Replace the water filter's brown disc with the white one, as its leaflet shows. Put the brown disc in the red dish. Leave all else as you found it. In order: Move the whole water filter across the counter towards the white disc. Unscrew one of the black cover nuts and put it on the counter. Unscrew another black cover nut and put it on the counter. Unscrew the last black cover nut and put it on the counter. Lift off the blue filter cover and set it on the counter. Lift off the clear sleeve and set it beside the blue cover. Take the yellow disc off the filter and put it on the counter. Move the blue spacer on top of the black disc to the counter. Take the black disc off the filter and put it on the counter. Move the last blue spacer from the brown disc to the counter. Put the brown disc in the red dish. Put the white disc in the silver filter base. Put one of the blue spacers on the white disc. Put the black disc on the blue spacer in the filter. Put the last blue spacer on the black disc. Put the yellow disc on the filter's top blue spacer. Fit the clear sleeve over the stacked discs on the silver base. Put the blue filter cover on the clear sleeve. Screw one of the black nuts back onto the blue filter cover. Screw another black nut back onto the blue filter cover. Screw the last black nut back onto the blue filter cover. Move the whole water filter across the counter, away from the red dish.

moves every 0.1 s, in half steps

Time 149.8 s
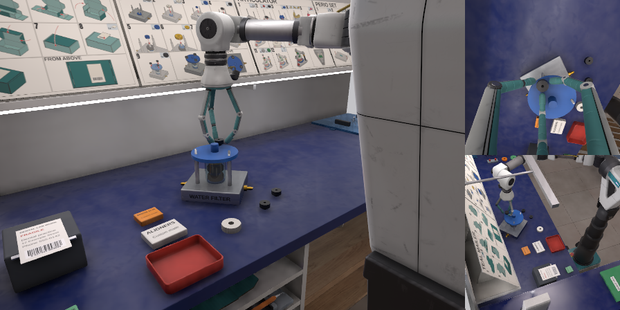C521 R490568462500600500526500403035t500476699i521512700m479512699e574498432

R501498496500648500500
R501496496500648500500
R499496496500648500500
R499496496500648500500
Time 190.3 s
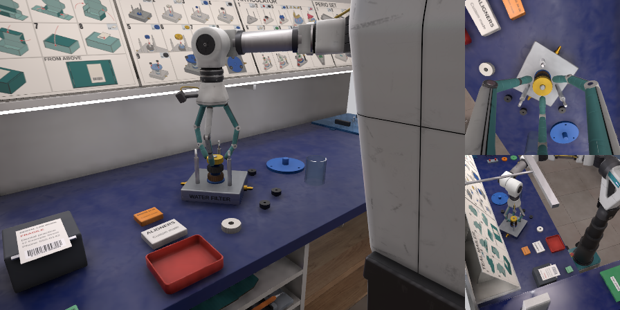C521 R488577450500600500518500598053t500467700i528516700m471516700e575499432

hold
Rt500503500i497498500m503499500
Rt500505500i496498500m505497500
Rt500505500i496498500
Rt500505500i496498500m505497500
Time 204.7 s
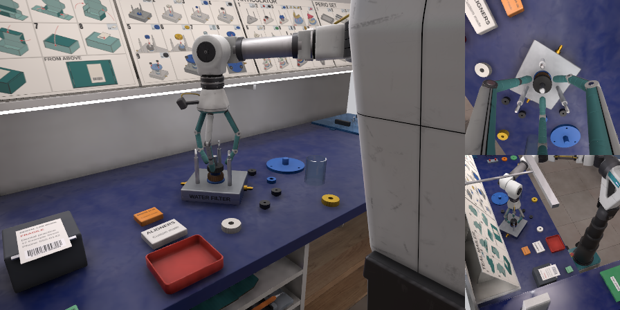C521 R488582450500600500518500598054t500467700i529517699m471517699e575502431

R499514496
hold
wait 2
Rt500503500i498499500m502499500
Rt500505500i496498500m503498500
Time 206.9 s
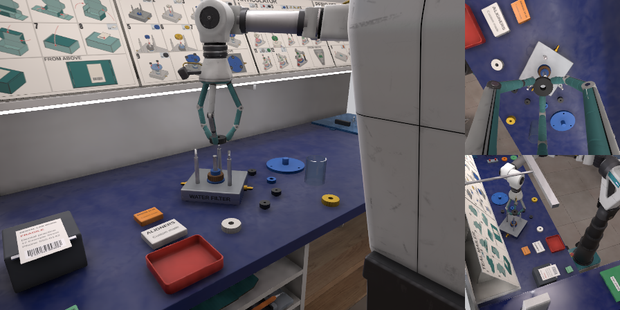C521 R491561448499600500518500598038t500476699i522513699m477513699e579494432

R605462440e610482500
R627486428e629492493
R637494422
R639502422
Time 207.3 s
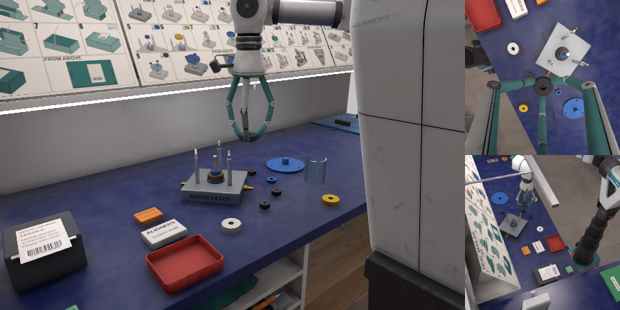C521 R510558438499600501518499598038t500476699i522513699m477513699e599491432

R637508422
R630532426
R616560432
R589598447
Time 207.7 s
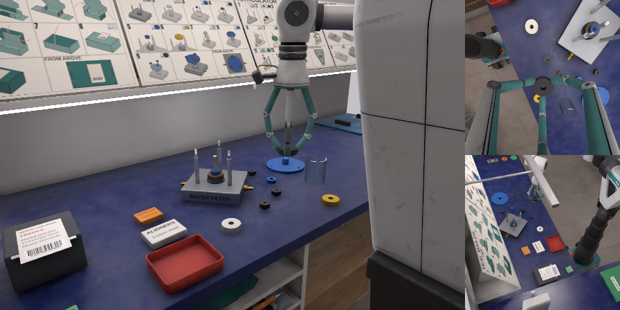C521 R535565424499600501518499598038t500476699i522513699m477513699e621493425

R559624464
R530636479
R512632490e505534493
R503614494e498528498
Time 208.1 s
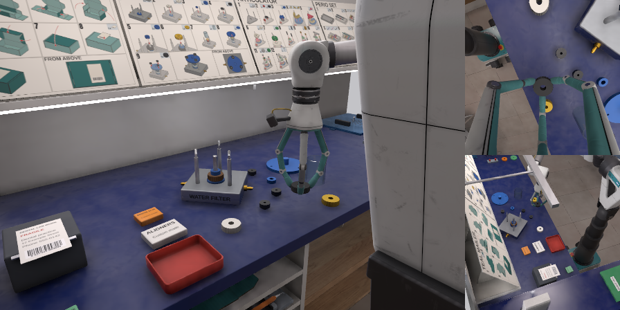C521 R541588421500600500518500598038t500476699i522513699m477513699e628499422

R499594496t500512497i483491495m517492495
R499568496
R500544498
R500520498
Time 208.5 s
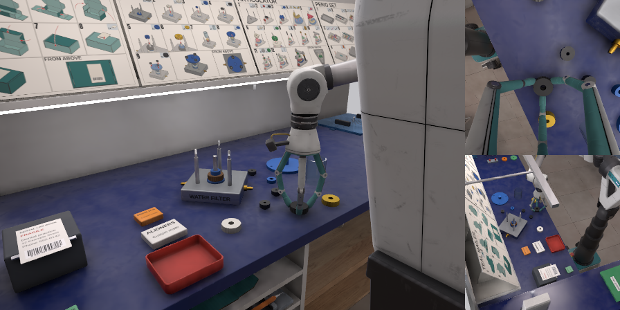C521 R541600421500600500518500598038t500476699i522513699m477514699e626503422

hold
R499500496
hold
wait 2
R498498498500502500500t500509498i487493496m512493496
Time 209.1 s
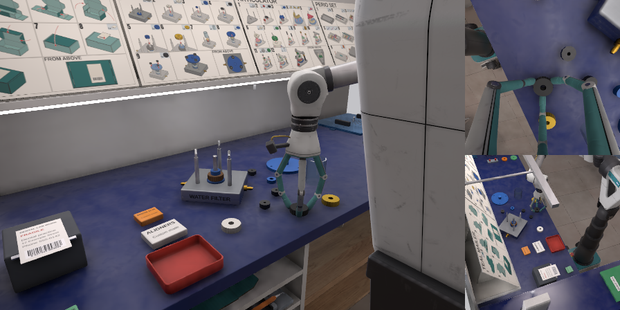C521 R541600421500600500518500598038t500476699i522513699m477514699e626504422

R498498498500506500500t500503499i495498499m504498499
Rt500499500i501500500m499500500
R500496498500506500500t500499500i501500500m499501500
R500494498t500498500i502501500m499501500
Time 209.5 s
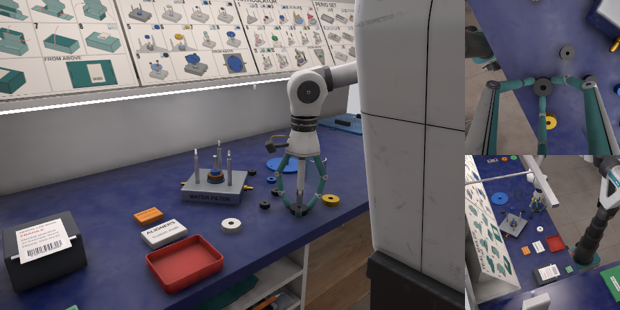C521 R541600421500600500521500598042t500474699i524514699m475515699e626504422

R500488498t500498500i502501500m498501500
R499472496t500494500i504502500m496502500
R499448496t500494500
R501416496
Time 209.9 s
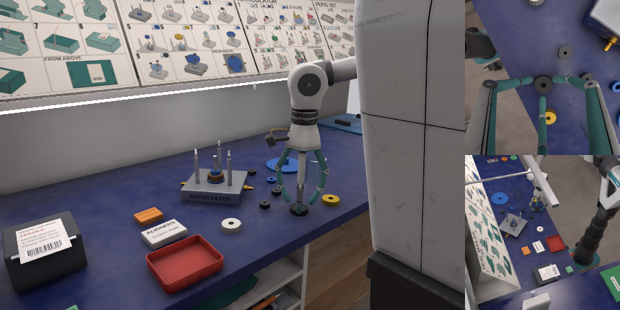C521 R540595421500600500522500598052t500468699i528516699m472516699e627503422

R498386500i501501500
R489364504500498500500
R473354511
R442366526e451462525
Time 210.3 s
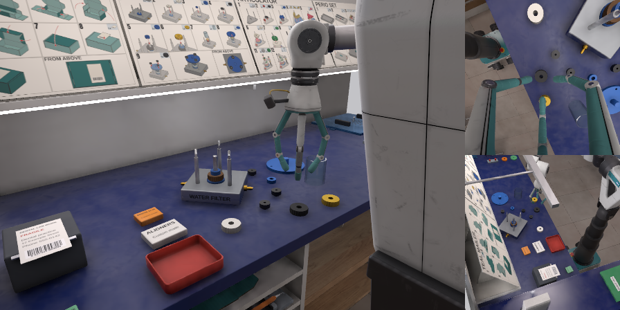C521 R538572422499600500521500598053t500467699i528517699m471517699e628497422

R413390543500498498500
R381428559
R365460569500498498500
R358482573500498500500
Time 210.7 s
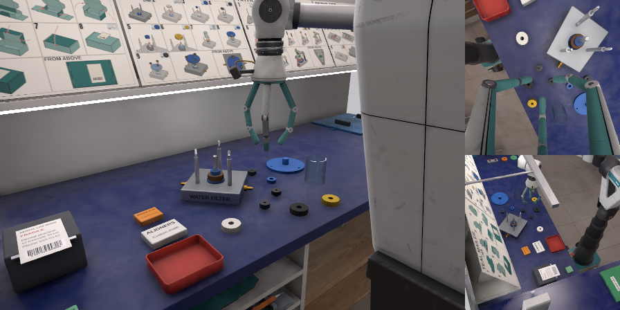C521 R518560433501600499520501598053t500467699i528517699m471517699e610493429

R356492573
R359498571502498502500
R368502567
R397510552504498501500
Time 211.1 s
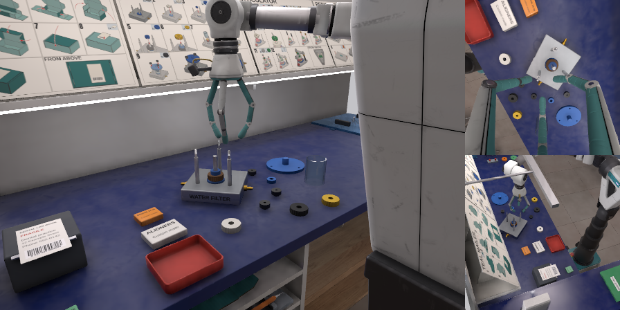C521 R494560446500600499519501598053t500467699i528517699m471517699e585493433

R428518536
R464518518
R486512508
hold
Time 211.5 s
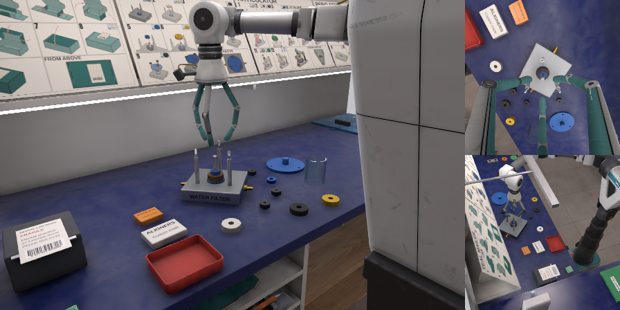C521 R488563450501600500518500598053t500467699i528517699m471517699e575494432

hold
hold
hold
R501512496t500504500i496497500m503498500
R501530496
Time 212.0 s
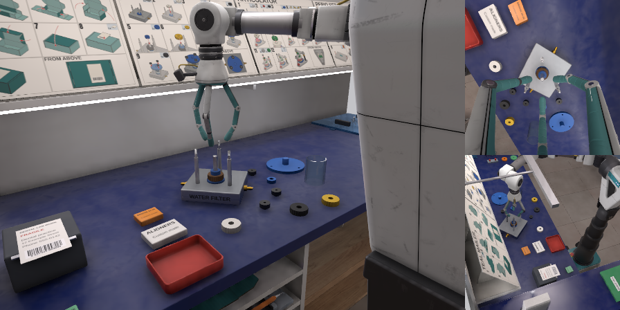C521 R488564450500600500518500598052t500468699i528516699m472516699e575494432

R501556496m503498500
R498574498t500500501
R498584498t500504500i493496499m506496499
R498584498t500501500i499500500m501500500
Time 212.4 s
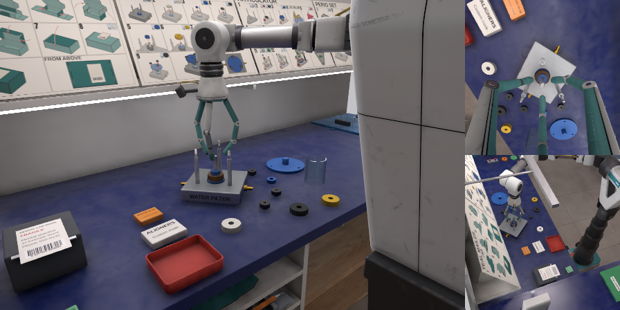C521 R488573450500600500518500598045t500471699i524514699m475515699e575500432

R501568496t500504499i496498499m504498499
R501548496t500499501i503502501m499501501
R499524496
hold
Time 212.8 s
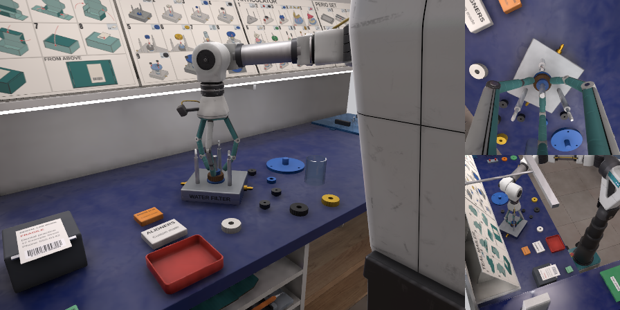C521 R488586450500600500518500598041t500473700i523513700m477513699e575504431

hold
hold
Rt500504500i497498500m502499500
Rt500506500i495497500m507496500
Rt500506500m508495500
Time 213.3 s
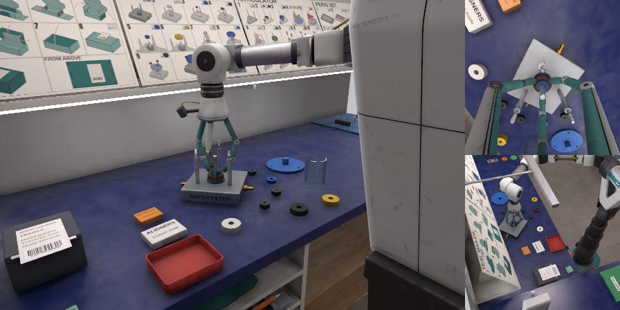C521 R488586450500600500518500598033t500477700i520511700m481511699e575504431

Rt500506500i495497500m504497500
Rt500502499i498499499
R500498498t500507498i493496498m506497498
Rt500511496i487492495m513493495
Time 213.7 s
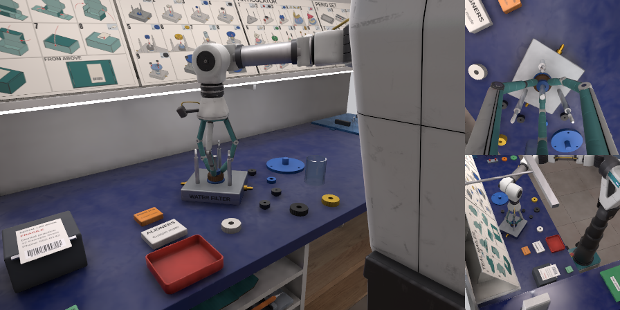C521 R488586450500600500518500598024t500482699i516509699m484509699e575504431

Rt500515495i482490493m518490493
R500494498i483490494m517491494
R500478498
R500456498t500513496e501476504
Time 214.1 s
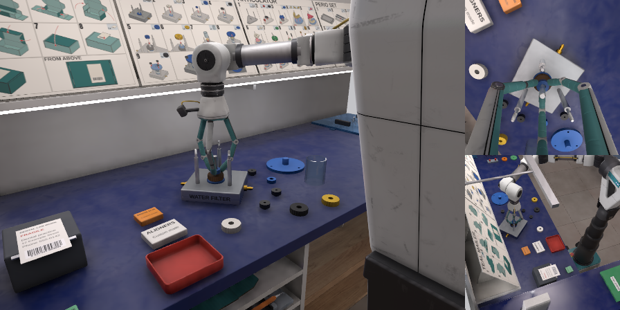C521 R488585450500600500518500598021t500483698i515509699m485507698e575504431

R498422498t500509498i488493496m511495497
R501396496t500510497i487492495m513495496
R504382491t500512496i485491494m515494495
R514386480t500513496i483489494m517492494
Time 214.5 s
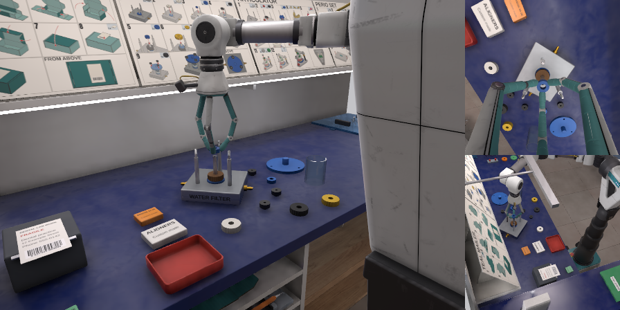C521 R488568449500600501518499598021t500484698i515509699m485508699e576496432

R535414452t500510497i486491495m514493495
R555444423
R576474398i485490494
R587490384t500511497i484490494m515493495
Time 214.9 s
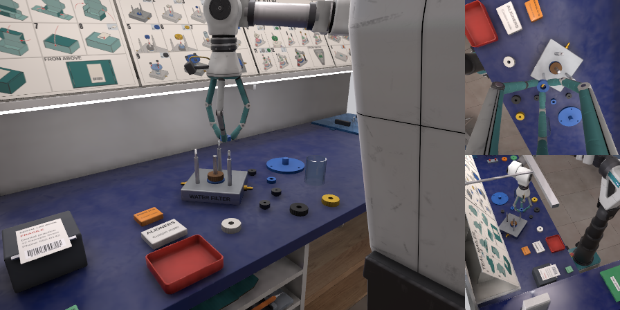C521 R496559439500600501518499598021t500484698i516509699m485508699e585492433

R590500376t500512497i482489493m517492494
R590512374
R585538383
R574568396e567528488
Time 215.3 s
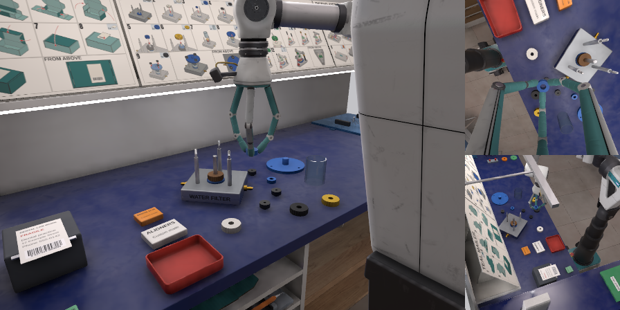C521 R513562416500600501518499598021t500484699i515509699m486508699e599494431

R555604423e549538489
R534624449
R517634475
R506628487
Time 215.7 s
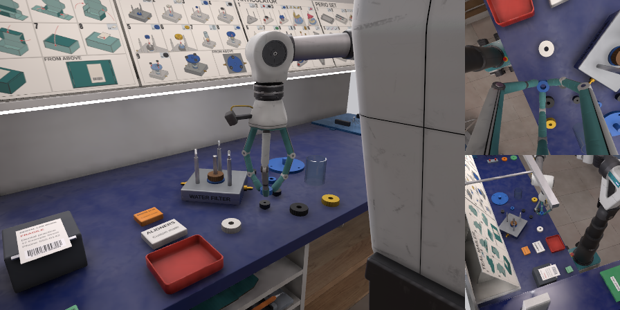C521 R519583408500600500518500598021t500484699i515509699m486508699e604501430

R501610494
R499590496
R500564498
R500540498
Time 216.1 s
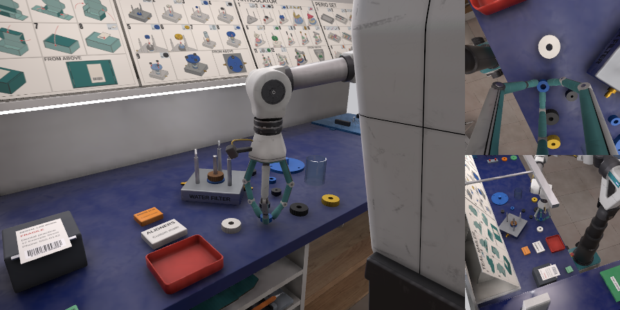C521 R519599408501600500518500598021t500484699i515509699m486508699e603509429

R500520498
hold
hold
hold
R499498496500502500500t500509497i487491495m513495496
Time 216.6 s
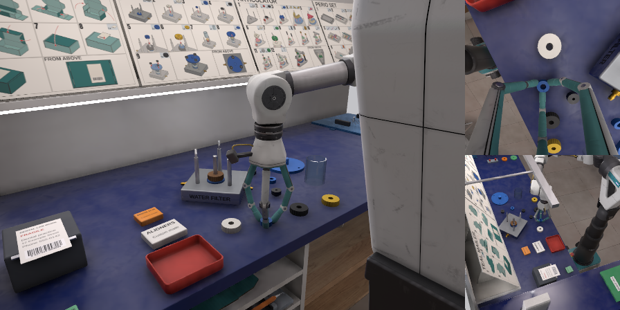C521 R519601408500600500518500598021t500484699i515509699m486508699e603510428

R499498496500504500500t500503499i495497499m504498499
R498498498500506500500t500499500i501500500m499500500
R498496498t500499500i501501500m499500500
R500494498t500498500i501501500m499501500
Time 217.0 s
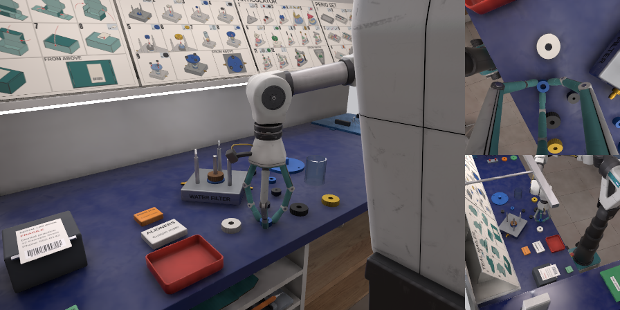C521 R519601408500600500521500598025t500482699i517510699m484509699e603510428

R501490496t500498500i502501500m498501500
R501474496t500494500i505502500m495503500
R498454498t500489500i509505500m490506500
R498422498t500488500i509505500m489506500
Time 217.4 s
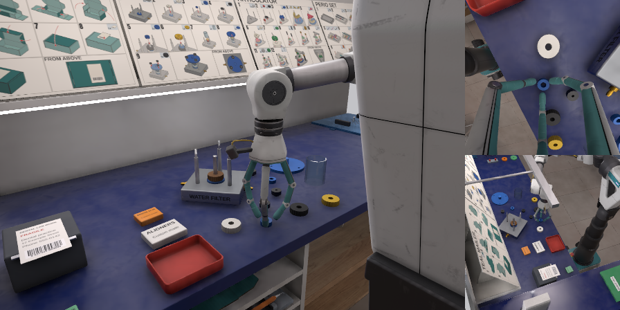C521 R519597408500600500521500598037t500475699i522513699m479512699e604509428

R498396500i507504500e513452506
R496374501
R490364512m499501500
R472368531500498500500
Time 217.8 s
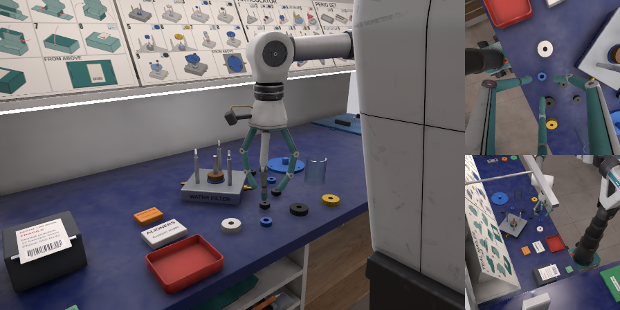C521 R519578409500600500521500598053t500467699i529517699m471516699e604500430

R455382557
R434414583
R420444603500498498500
R412474614
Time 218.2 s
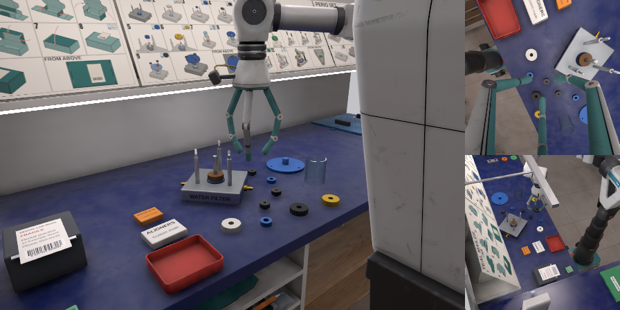C521 R509561421500600500520500598054t500467699i529517699m471517699e597494432

R407488617500498500500
R412498614502498500500e418492503
R417504607
R436512582504498501500
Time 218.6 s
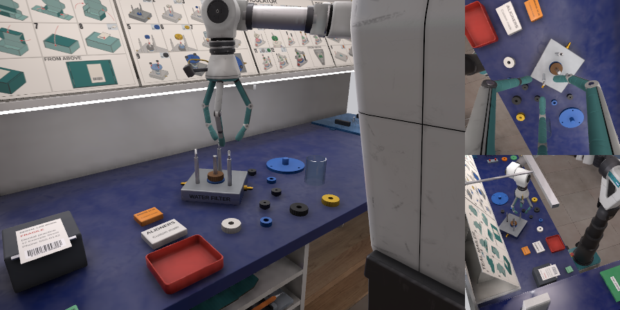C521 R494560442501600499519501598054t500467699i529517699m471517699e581493433

R455518555
R479518527
R492510511
hold
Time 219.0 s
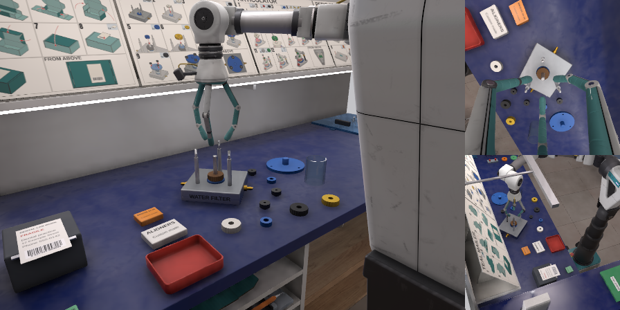C521 R488563450501600500518500598054t500467699i529517699m471517699e575493432

hold
hold
R499516496
R499538496
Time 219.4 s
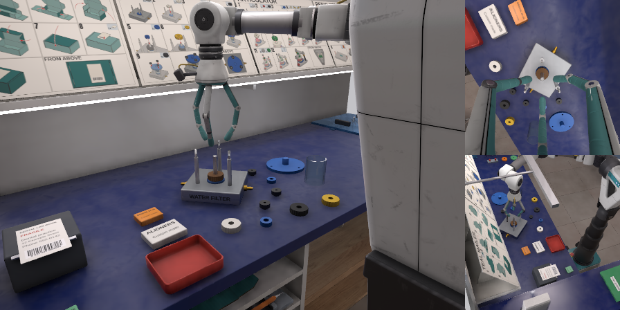C521 R488564450500600500518500598054t500467699i529517699m471517699e575494432

R501566496
R500584498
R500594498
R499594496
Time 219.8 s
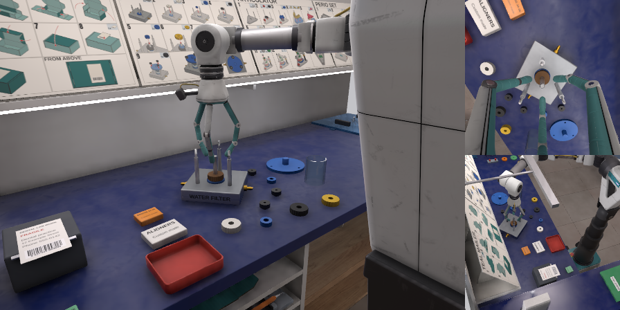C521 R488577450501600500518500598054t500467699i529517699m471517699e575500432

R499576496
R499556496
R501530496
hold
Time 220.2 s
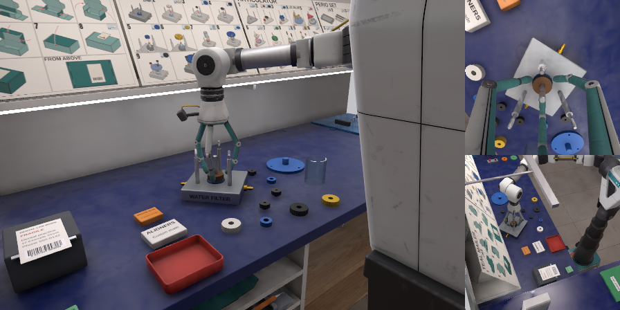C521 R488589450500600500518500598054t500467699i529517699m471517699e574505431

hold
hold
Rt500502500i498499500m502499500
Rt500504500i496498500m504498500
hold
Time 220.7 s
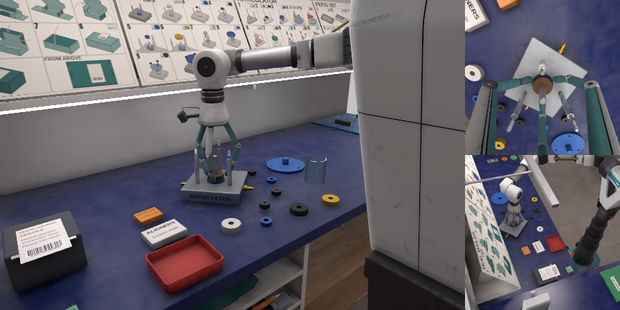C521 R488589450500600500518500598048t500470699i527515699m474515699e574505431

Rt500504500i496497500m504498500
Rt500504500i496497500m504498500
hold
Rt500504499i494496498m505497498
Rt500509498i487493496m512493497
